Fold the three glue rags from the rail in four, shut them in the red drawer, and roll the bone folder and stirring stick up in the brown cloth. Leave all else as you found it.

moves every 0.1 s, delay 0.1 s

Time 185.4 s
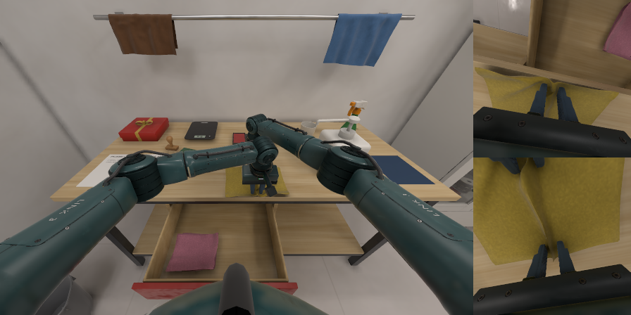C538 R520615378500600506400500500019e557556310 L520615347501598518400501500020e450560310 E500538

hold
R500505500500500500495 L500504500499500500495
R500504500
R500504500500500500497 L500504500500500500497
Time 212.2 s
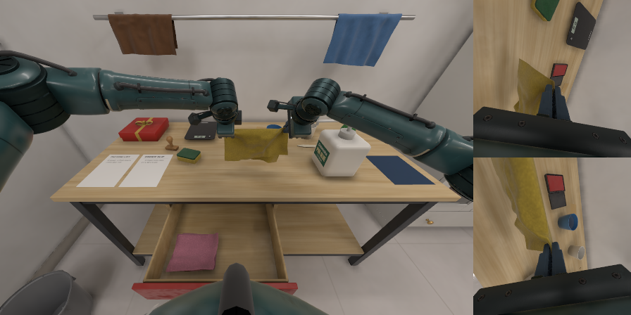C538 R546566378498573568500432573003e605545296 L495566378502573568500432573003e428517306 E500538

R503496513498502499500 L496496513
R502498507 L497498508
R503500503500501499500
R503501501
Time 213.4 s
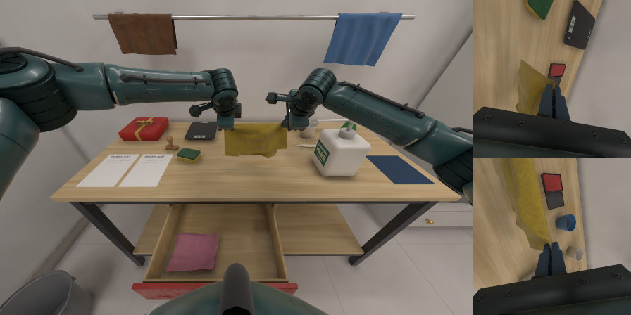C538 R546564381499574567500433574003e602544298 L494564381502574567500433574003e429516306 E500538

hold
hold
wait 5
R502505504 L497506504
R501510508e496499503 L497511509499499502500
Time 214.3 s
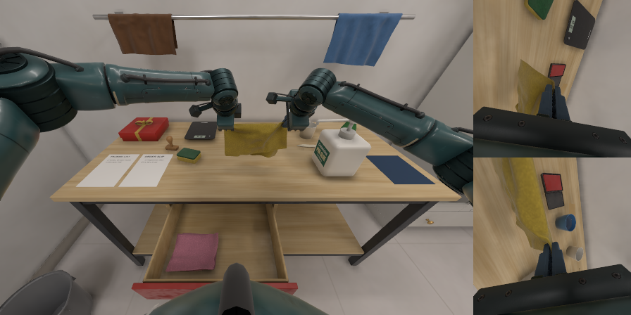C538 R546564381499574567500433574003e602544298 L494564381502574567500433574003e430517306 E500538

R500516512 L497516512499498502500
R500519512500502498500 L498519512
R501520507 L498520508
R501520502 L498520503500499502500
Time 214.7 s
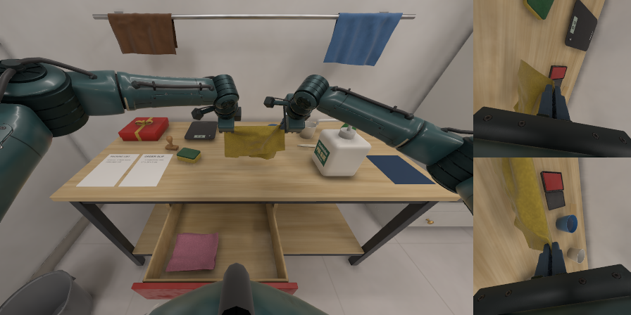C538 R546570386500574567500433574003e599545300 L494570386500575566500434575003e432521308 E500538

R502519497 L498519497
R502518494 L498518494
R501517492 L498517492
R502515490 L498515491
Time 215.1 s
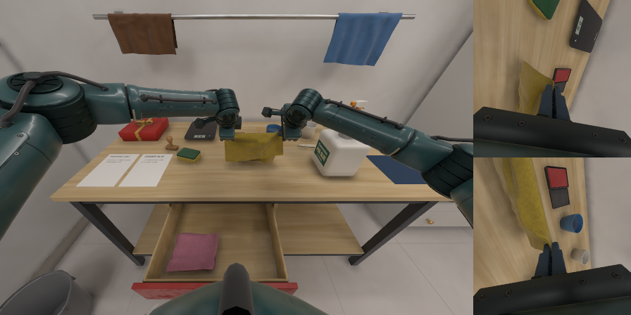C538 R546577384501574567500433574003e601549298 L494578385499575566501434575003e432524309 E500538

R502514488 L498514488
R502513486 L498513486e495499499
R502512485 L498512485e496498499
R502512484 L498512485
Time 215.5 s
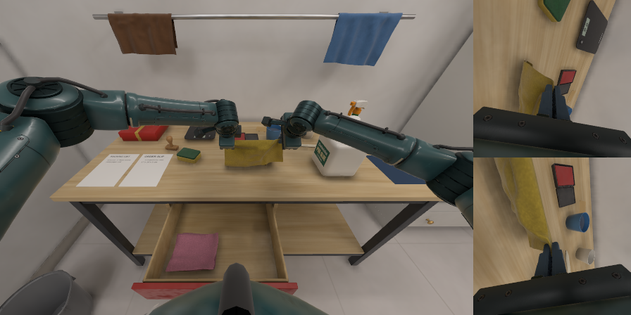C538 R546583379501574567500433574003e604551296 L494583379499575566500434575003e430524308 E500538

R502513485 L498513485
R502513486 L498513486
R502513486 L499513486
R502513486 L498513486
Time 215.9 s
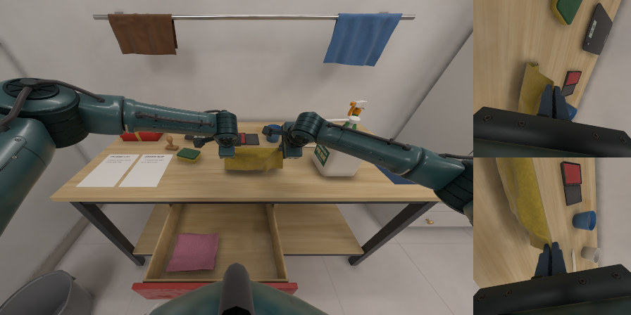C538 R546587373501574567500433574003e607553293 L494587374499575566500434575003e428525308 E500538

R502513486 L498513487
R502513487 L498513487
R501513487 L498514487
R501514486 L498514487
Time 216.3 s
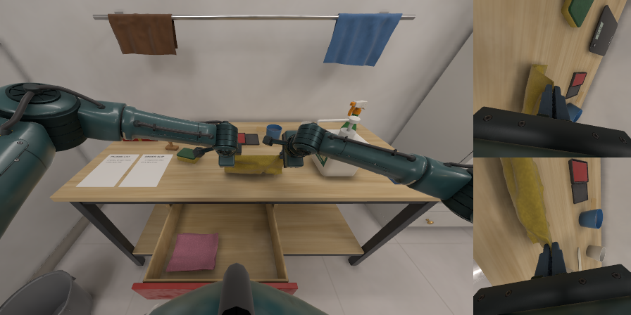C538 R546592368501574567500433574003e609556291 L494592368499575566500434575003e427527308 E500538

R502515486 L498514487
R502514487 L498514487
R502514487 L498515487e502503501
R502515487 L498515487
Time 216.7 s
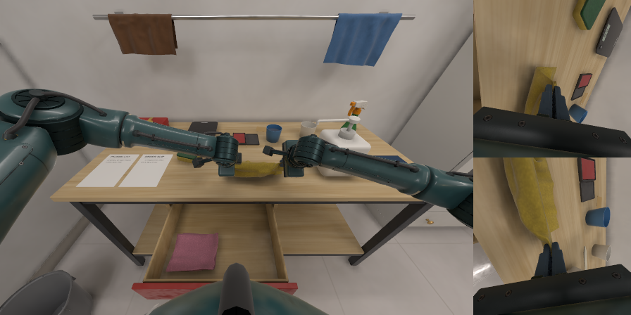C538 R546597363501574567500433574003e611558289 L494598363499575566500434575003e427529309 E500538

R502516487 L499515487
R501516487 L499516487
R501515488 L499516488
R502514488 L498514488
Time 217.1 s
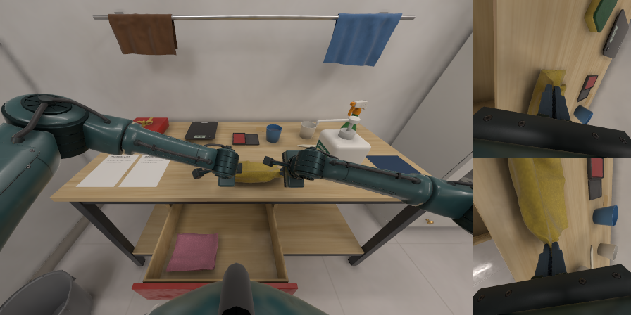C538 R546603358501574567500433574003e612561287 L494604358499575566500434575003e428532309 E500538

R502512488 L498513488
R501511488 L498511488
R501511489 L498510489
R502510489 L499510489
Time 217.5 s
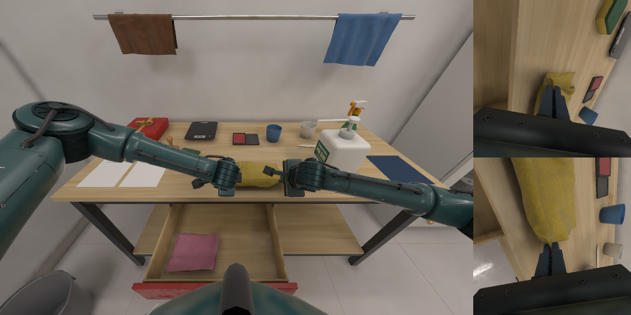C538 R546608353501574567500433574003e613563285 L494608353499575566500434575003e427534310 E500538

R502509489 L499509490
R501508489 L499509490
R501507490 L498508490
R502507490 L498507490
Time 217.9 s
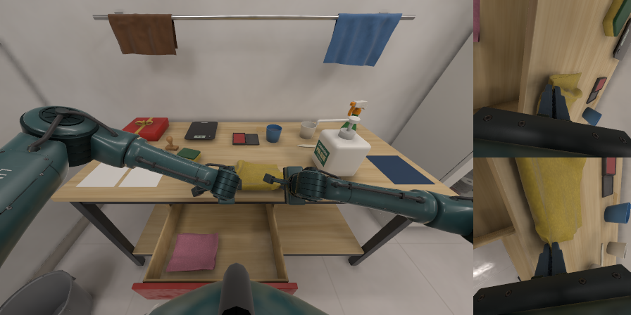C538 R546611349501574567500433574003e614565283 L494611349499575566500434575003e428536310 E500538

R502505492e503498498 L498505492
R502504494 L499504494
hold
hold
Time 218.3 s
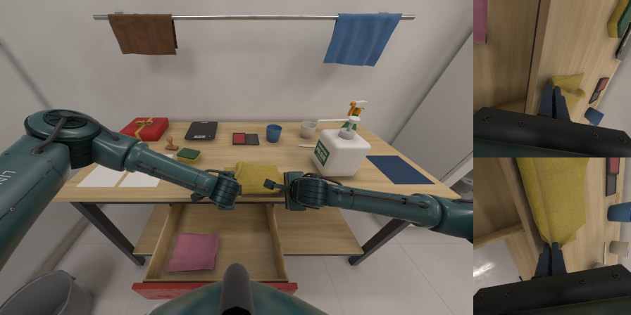C538 R546613346501574567500433574003e615564282 L494613346499575566500434575003e428537310 E500538

L498502499500500500500
R501501499
hold
R501501499500500500521 L498502499500499501500
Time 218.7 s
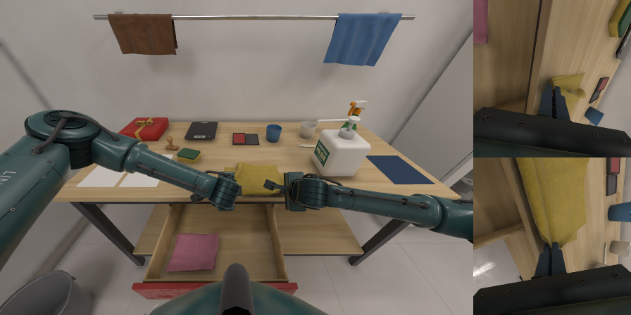C538 R546613346501574567500433574003e615564282 L494613346500575567500433575003e428537310 E500538

hold
hold
hold
hold
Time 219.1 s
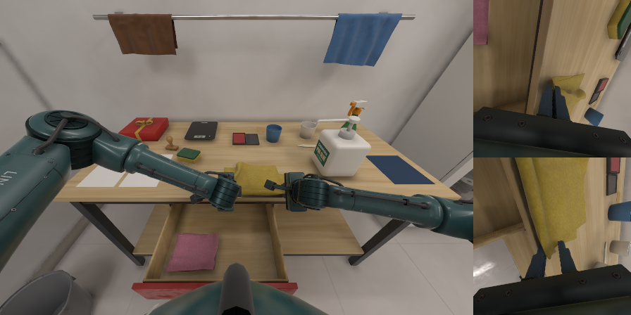C538 R546613346501574567500433574024e615564282 L493613346499574567500433574003e428537310 E500538

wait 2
L500500500
R500500499
R500500496
R500500492
R500500488
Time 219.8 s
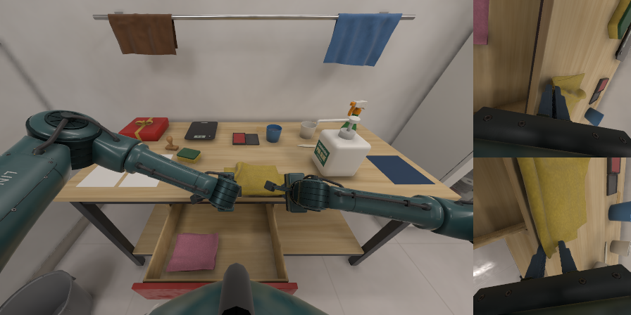C538 R546613344501574567500433574024e615564282 L493613346499574567500433574003e428537310 E500538

R500500486
R501499487
R501499490
R500498493499500500500
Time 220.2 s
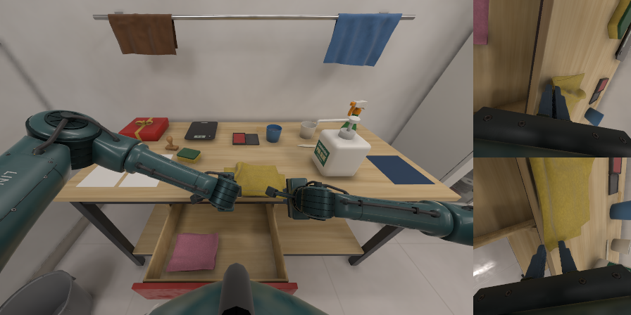C538 R546613339501574567500433574024e617565280 L493613346499574567500433574003e428537310 E500538

R500496495497500500500
R503485498492500500500
R506474499486500500500
R505472500483500500500
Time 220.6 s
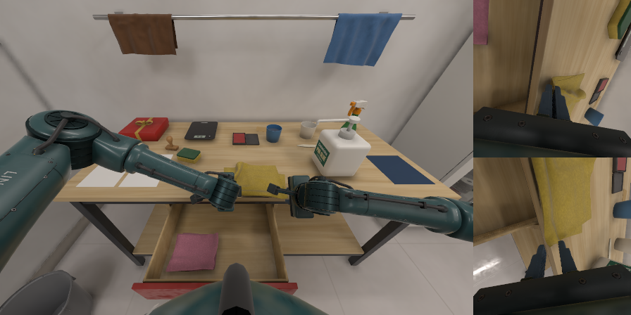C538 R547607337501581558500442581024e617560281 L493613346499574567500433574003e428537310 E500538

R504478501482500500500
R501485504483500500500
R500490506483500500500
R499494510483500500500
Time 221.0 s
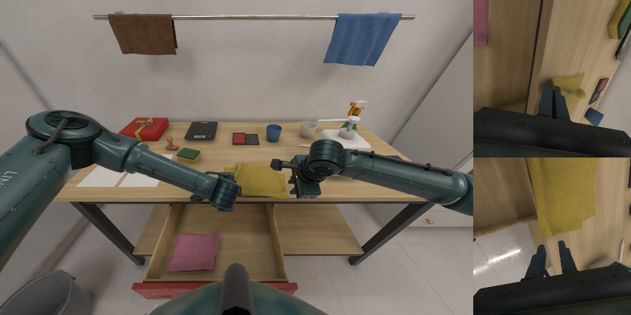C538 R548600339501593537500463593024e615555286 L493613346499574567500433574003e428537310 E500538

R499495513483500500500
R498496517483500500500
R498497518483500500500
R498499517486500500500
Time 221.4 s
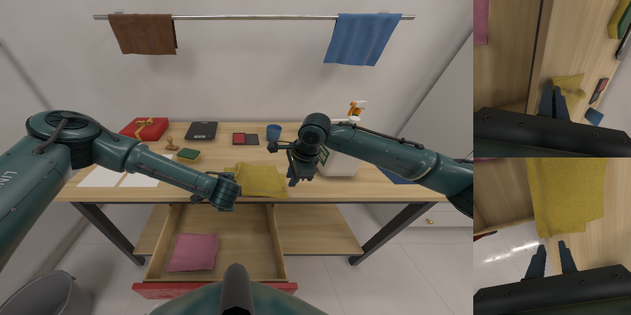C538 R547598345500599512500488599024e607553294 L493613346499574567500433574003e428537310 E500538

R498499513490500500500
hold
R499500502
R500501500
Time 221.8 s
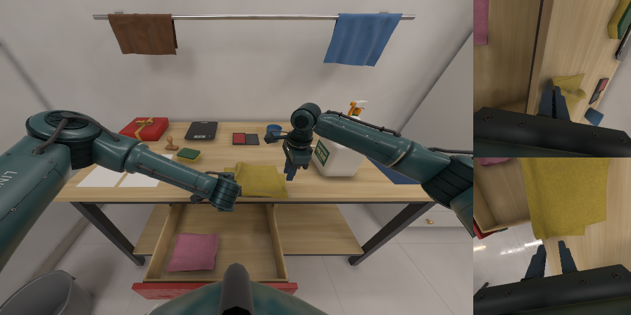C538 R547597348500600503500497600024e602552297 L493613346499574567500433574003e428537310 E500538

hold
hold
hold
R498505499499500500508
R496511497
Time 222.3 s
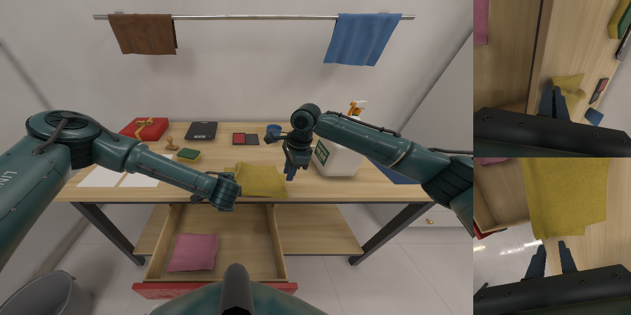C538 R547598348500600503500497600027e602553297 L493613346499574567500433574003e428537310 E500538

R494518496499500500500e498503501
R493521495499500500500e497506501
R494521495499500500500
R495519496499500500500
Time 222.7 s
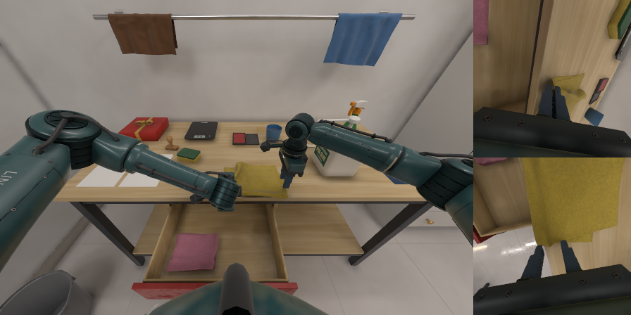C538 R544606346500600501500499600032e601556297 L493613346499574567500433574003e428537310 E500538

R497517498499500500500
R499515499499500500500
R500514499
R500511500
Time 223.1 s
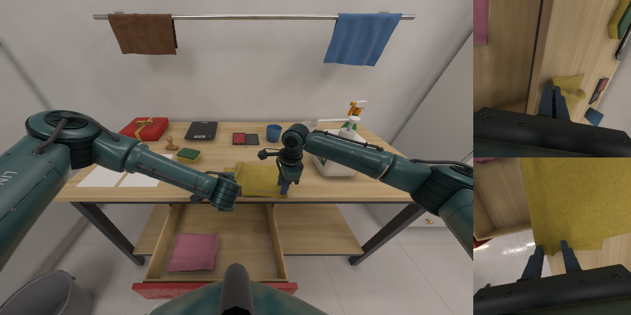C538 R543613346500600500500500600032e600559297 L493613346499574567500433574003e428537310 E500538

R500508500
R500505500
R500503500
hold
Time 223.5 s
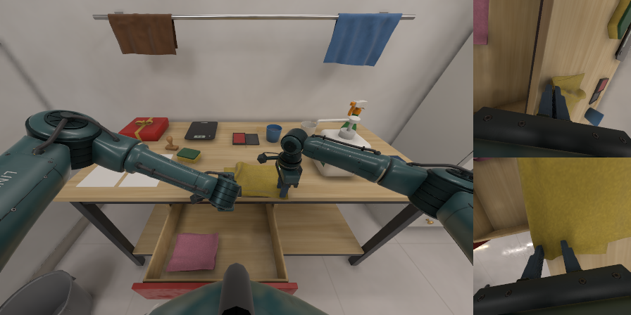C538 R543615346500600500500500600032e600560297 L493613346499574567500433574003e428537310 E500538

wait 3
R500501500
hold
R500502500
hold
